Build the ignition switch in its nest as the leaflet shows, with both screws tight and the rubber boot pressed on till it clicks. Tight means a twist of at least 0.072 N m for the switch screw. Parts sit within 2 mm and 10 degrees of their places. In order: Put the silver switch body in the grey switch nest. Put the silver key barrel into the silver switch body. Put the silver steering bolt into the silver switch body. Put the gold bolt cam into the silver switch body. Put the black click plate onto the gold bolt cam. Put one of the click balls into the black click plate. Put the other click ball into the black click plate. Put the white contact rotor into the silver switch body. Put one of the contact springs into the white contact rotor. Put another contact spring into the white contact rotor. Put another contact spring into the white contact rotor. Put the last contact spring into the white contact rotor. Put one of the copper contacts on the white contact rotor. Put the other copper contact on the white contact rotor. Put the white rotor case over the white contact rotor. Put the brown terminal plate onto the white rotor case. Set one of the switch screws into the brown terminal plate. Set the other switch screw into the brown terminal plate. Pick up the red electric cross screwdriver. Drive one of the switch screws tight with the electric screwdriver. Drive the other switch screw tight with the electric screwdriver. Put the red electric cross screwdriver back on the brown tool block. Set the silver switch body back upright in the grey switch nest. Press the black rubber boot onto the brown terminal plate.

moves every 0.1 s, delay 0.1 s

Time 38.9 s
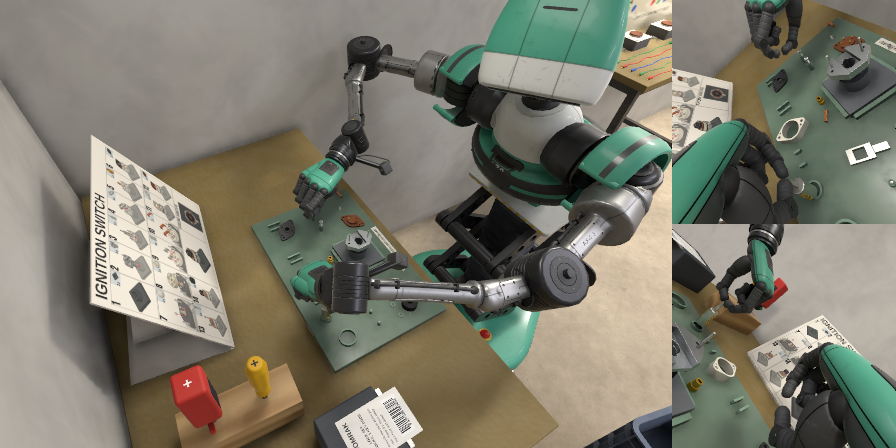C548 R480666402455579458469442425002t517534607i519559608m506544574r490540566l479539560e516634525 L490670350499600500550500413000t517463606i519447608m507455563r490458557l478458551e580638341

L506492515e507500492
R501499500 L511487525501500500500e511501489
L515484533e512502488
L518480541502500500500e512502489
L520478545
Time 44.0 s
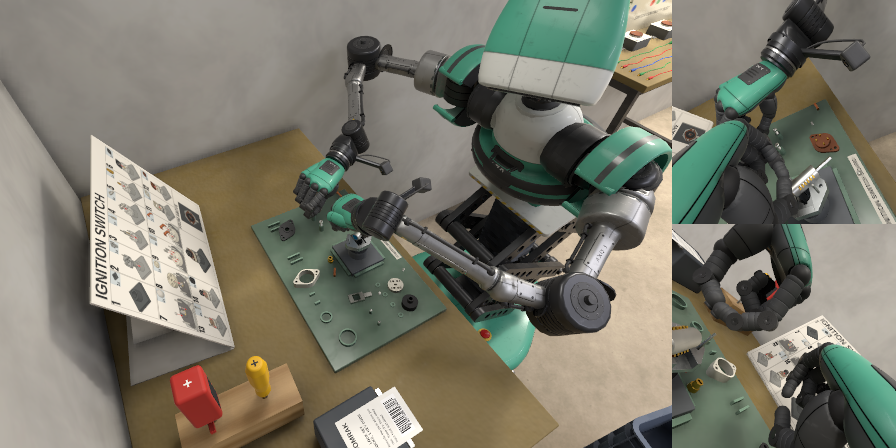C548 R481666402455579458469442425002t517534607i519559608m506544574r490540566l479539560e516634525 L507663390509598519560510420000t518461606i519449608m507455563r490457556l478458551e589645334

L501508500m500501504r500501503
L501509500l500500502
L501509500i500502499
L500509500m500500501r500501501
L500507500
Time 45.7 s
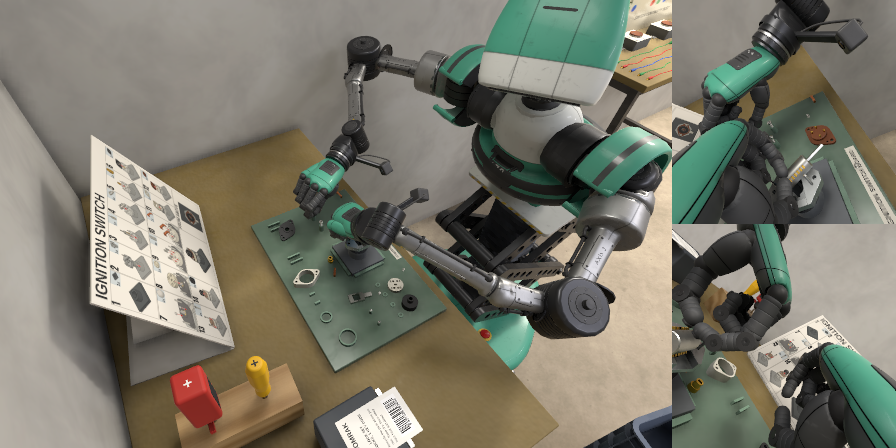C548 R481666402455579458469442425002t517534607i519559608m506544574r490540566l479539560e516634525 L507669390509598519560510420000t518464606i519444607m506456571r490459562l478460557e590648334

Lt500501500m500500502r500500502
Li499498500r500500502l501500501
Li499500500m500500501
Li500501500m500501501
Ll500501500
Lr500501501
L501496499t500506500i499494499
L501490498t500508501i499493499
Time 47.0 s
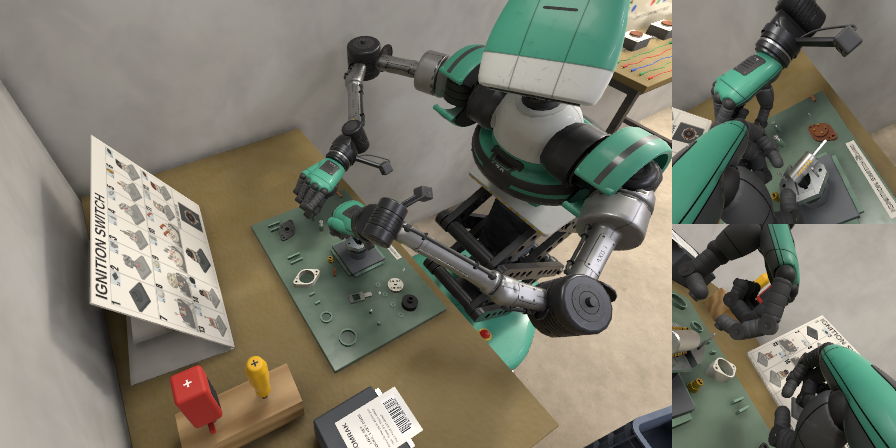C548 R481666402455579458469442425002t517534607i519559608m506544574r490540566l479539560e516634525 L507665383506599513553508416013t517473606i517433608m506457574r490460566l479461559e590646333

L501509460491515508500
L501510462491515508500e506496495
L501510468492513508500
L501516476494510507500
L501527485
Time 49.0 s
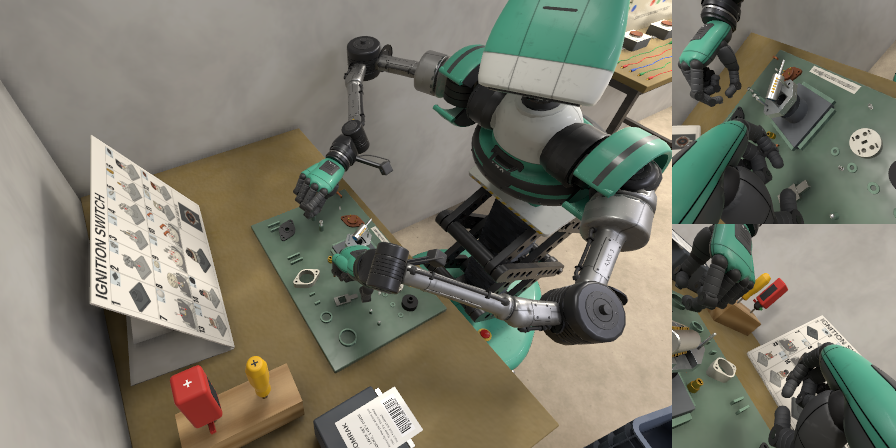C548 R481666402455579458469442425002t517534607i519559608m506544574r490540566l479539560e516634525 L507674361491600497528500404013t517473606i517434608m506457574r490460566l479461559e594647331

hold
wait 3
L500500501e501497499
hold
hold
hold
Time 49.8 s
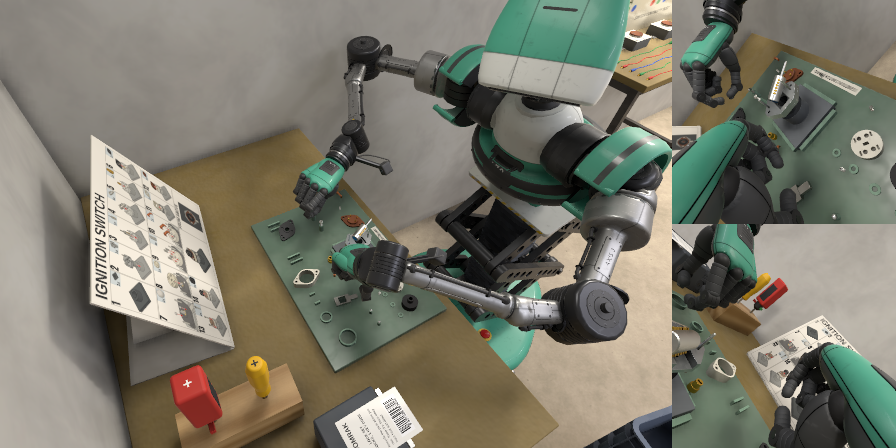C548 R481666402455579458469442425002t517534607i519559608m506544574r490540566l479539560e516634525 L507673362491600497528500404013t517473606i517434608m506457574r490460566l479461559e594646331

hold
Lt500502504i499496506
Lt501512514i498484515
Lt500525517i497470515
Lt499532511i499468507
Lt499525503
Lt498513499i501492499
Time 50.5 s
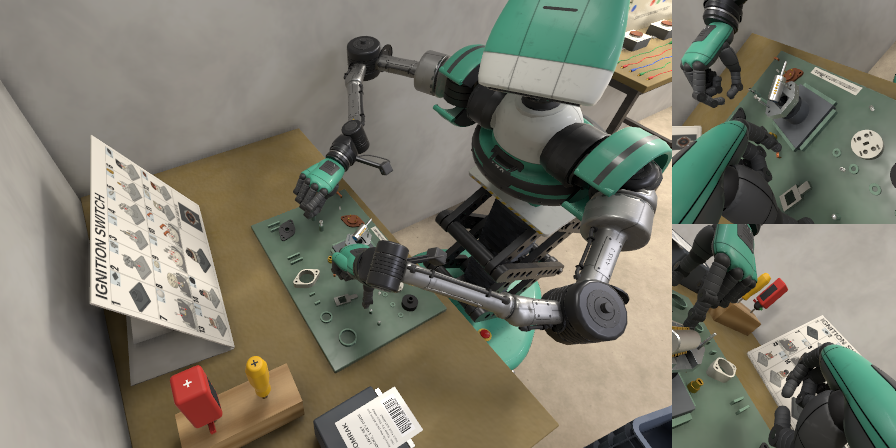C548 R481666402455579458469442425002t517534607i519559608m506544574r490540566l479539560e516634525 L507673362491600497528500404065t517506624i515396624m506457574r490460566l479461559e594646330

Lt498506499
hold
hold
L500493500t500493501i500503501
L500484501t500488502i500508502
L501474506t500487501i500511502
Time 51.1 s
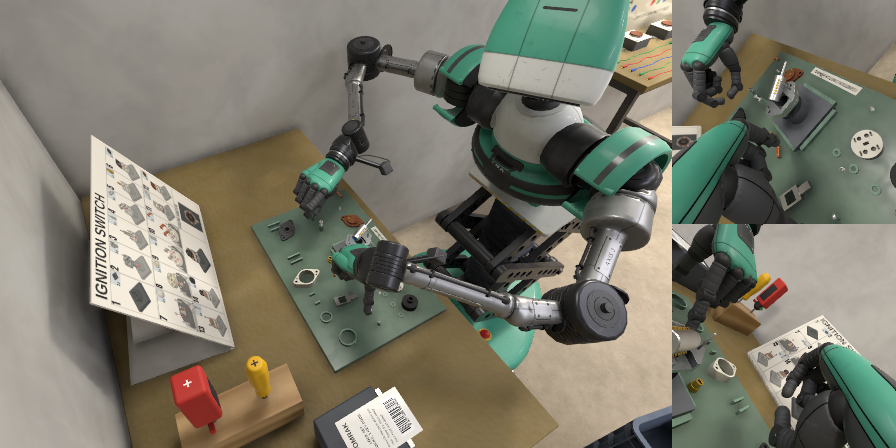C548 R481666402455579458469442425002t517534607i519559608m506544574r490540566l479539560e516634525 L507672362491600497528500404066t515508624i515396624m506457574r490460566l479461559e594645331

L502471512t500488500i500512500
L503475516500497503500t500490500i500511500
L503483517499493505500t500489500i500510500
L504491517497490507500t500487500i500512500
L504495517496488509500t500489500i500511500
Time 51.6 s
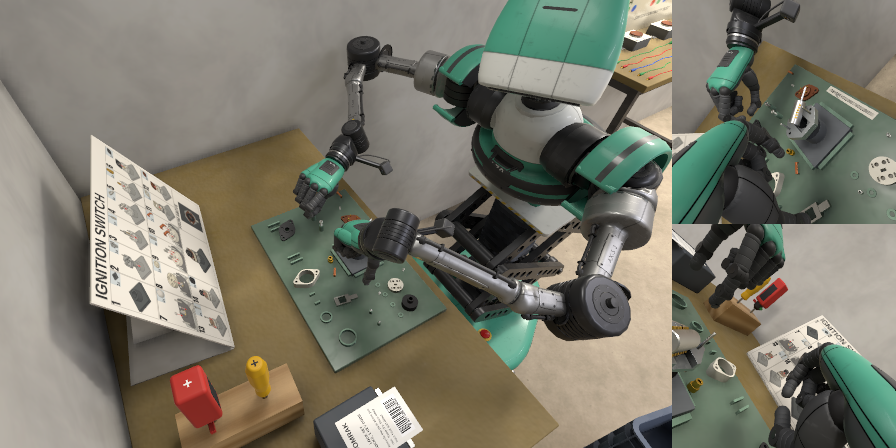C548 R481666402455579458469442425002t517534607i519559608m506544574r490540566l479539560e516634525 L508661368487599495534500406038t515489625i515415626m506457574r490460566l479461559e595642329

L504498519495487510500t500491500i500511500
L504499522495487510500t500492500e514498492
L505499525495487510500t500498499i500505499r500500499
L505499527494487510500i500503500r500499500
L505500529494487510500t500500499i500502500
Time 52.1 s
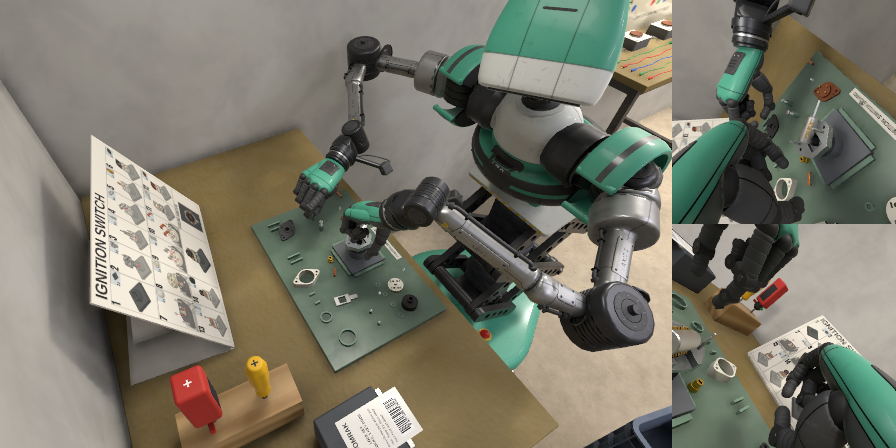C548 R481666402455579458469442425002t517534607i519559608m506544574r490540566l479539560e516634525 L509659378473594481555499417019t515477624i515429625m506457574r490460566l479461559e600642326

L505501529493487510500t500495499i500505499m500500499r500500499
L505500529493487509500t500500501i500502500m500500501r500501500
L504500528492487508500t500501501i500501500m500500501r500501500
L503500525493488507500t500497500i500505499m500500499r500500499l500499499
L503501521494490506500t500499500i500501500m500499500r500499500l500499500
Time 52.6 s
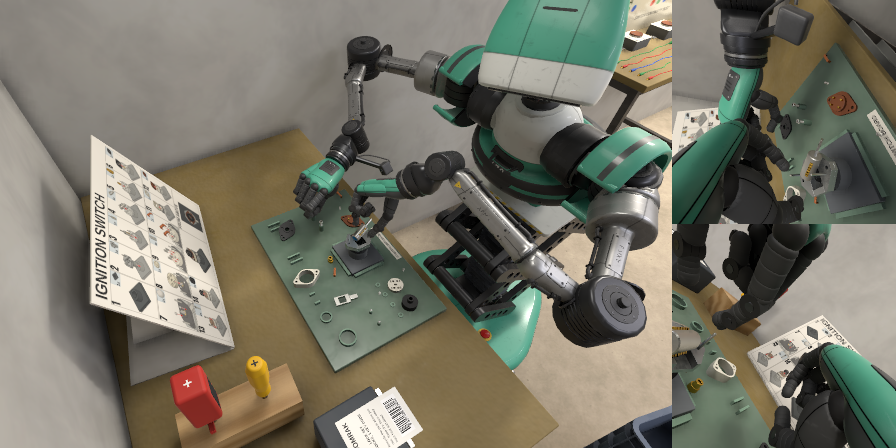C548 R481666402455579458469442425002t517534607i519559608m506544574r490540566l479539560e516634525 L511659391465586462573499432018t515477624i515431625m506457574r490460566l479461559e593640330

L502503515496493504500t500495499i500504499m500500499r500499500
L501505508497496503500t500500501i500498500m500500501r500500501
L501504503t500501500
Li499497501
hold
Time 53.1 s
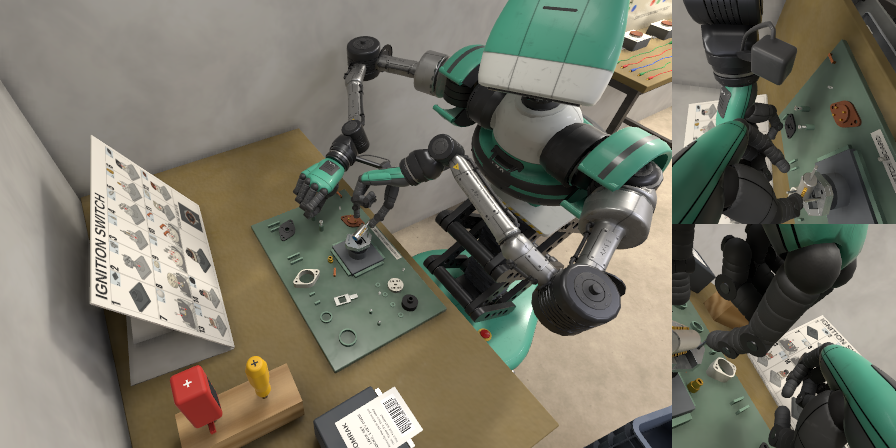C548 R481666402455579458469442425002t517534607i519559608m506544574r490540566l479539560e516634525 L511661396464581454579500439015t515474624i516433625m506457574r490460566l478460559e589640333

hold
L500503500
L500506500500500499500
L500508500
L500508500
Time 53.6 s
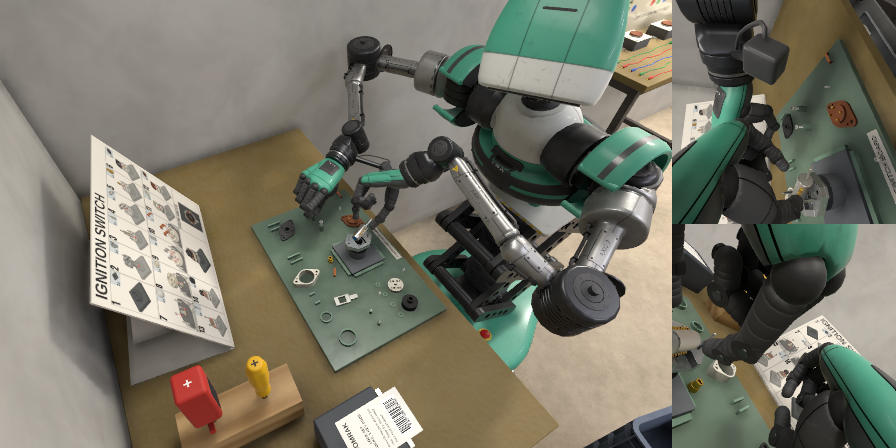C548 R481666402455579458469442425002t517534607i519559608m506544574r490540566l479539560e516634525 L511662396465582454579500438016t515475624i515431626m506457574r490460566l478460559e590641333

L500507500
L500506500
L500506500
L501506500e501499499
hold
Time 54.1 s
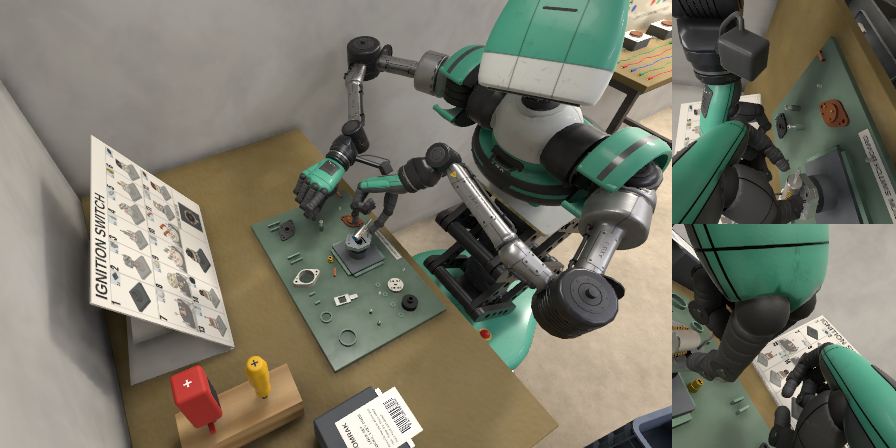C548 R481666402455579458469442425002t517534607i519559608m506544574r490540566l479539560e516634525 L511666396465582454579499438016t515475624i515431626m506457574r490460566l478460559e590642332

hold
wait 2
Lt500498500i500504500
L500500500t500495500i500506500
Li500506500
Lt500496500i501506500
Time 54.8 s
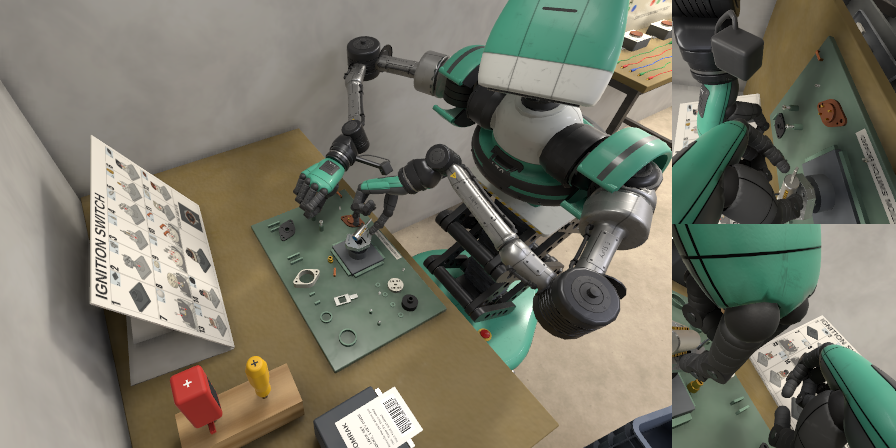C548 R481666402455579458469442425002t517534607i519559608m506544574r490540566l479539560e516634525 L511667396465582454579500438011t515472624i515435626m506457574r490460566l478460559e590642332

Lt500501500i501506500
Li501506500
Li501506500
Lt501495499i501505498
Lt501486497i501512495m500500497r500500498l501500498
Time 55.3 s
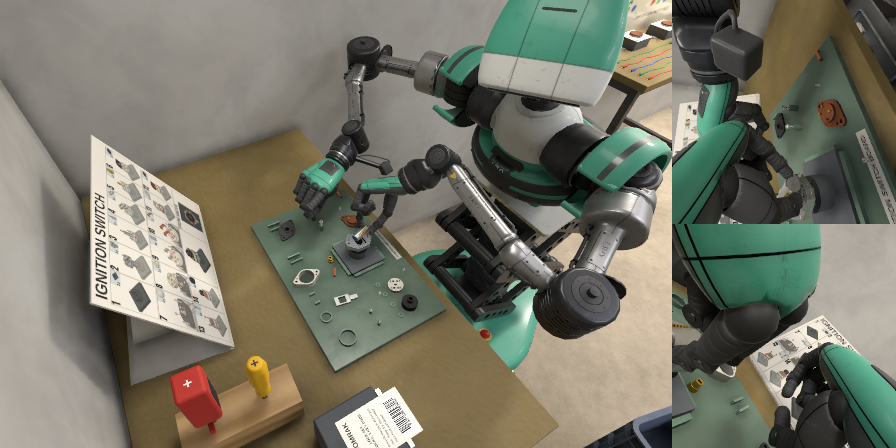C548 R481666402455579458469442425002t517534607i519559608m506544574r490540566l479539560e516634525 L511667396465582454579500438008t515473624i516443626m506457574r490460566l478460559e590642332

Lt502478494i503517492r500500497
Lt502478493i504519492m500500497r500500497l501500497
Lt502477493m500500497r500500497
Li498519491m500500497r500500497l500500498
L500498500t505478493m500500497r500500497l500500498
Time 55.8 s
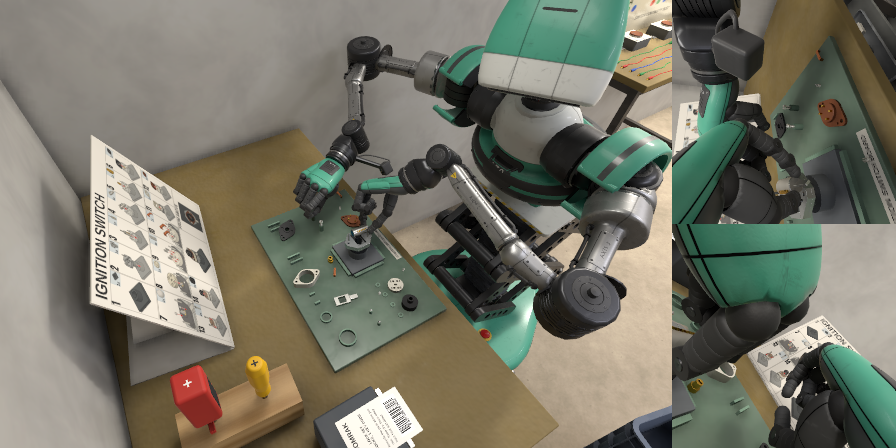C548 R481666402455579458469442425002t517534607i519559608m506544574r490540566l479539560e515634525 L512666396465582454579499439000t513468624i525454622m506456570r490460562l479460556e590642332

L498496501500500500500t504481493i497503498m500500497r500500497l500500498
L498493502i498501500m500500497r500499497l500499498
L498491502i499503499m500500497l500499498
L499492502i500505498m500500497r500499498l500499498
Lm500499498l500499498
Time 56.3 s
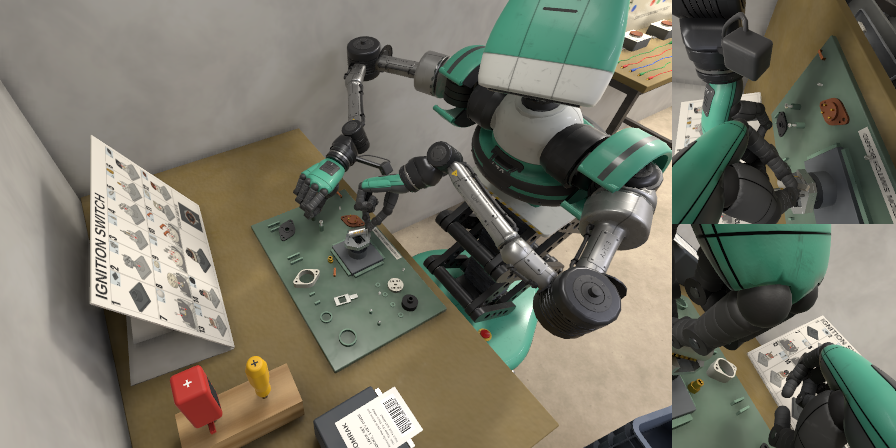C548 R481666402455579458469442425002t517534607i519559608m506544574r490540566l479539560e516634525 L512664396466582454579499439000t514465623i520458620m506456565r490459558l479459553e590641332

Li500505497r499499499
Lt502500501i497490505m500500511r500501509l500502508
Lm500501511r500501509
Li497492505
L499497500t501499500i499497502
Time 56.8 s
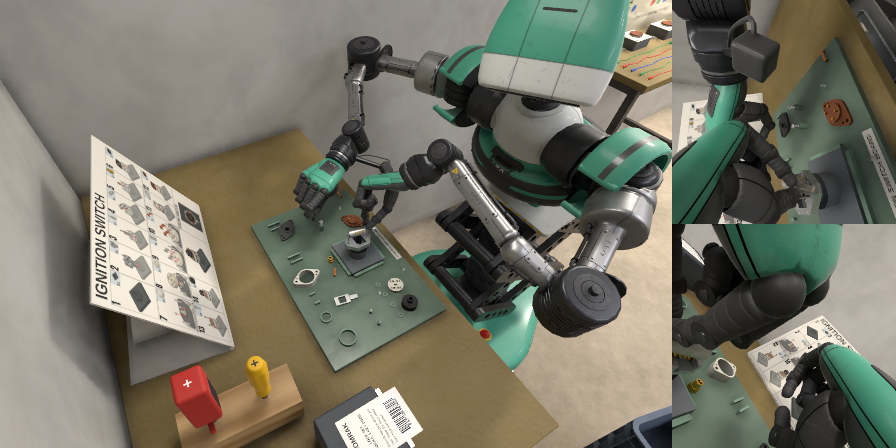C548 R481666402455579458469442425002t517534607i519559608m506544574r490540566l479539560e516634525 L512664396465582454579499439000t514467624i518451624m506457572r490460564l478461558e590640332

L500491500t501502500i499493502
L500489500500501500500t500505499i498486500
L500492499500502500500t500507500i498482500
L500496498500502500500i499487499
Li500495499
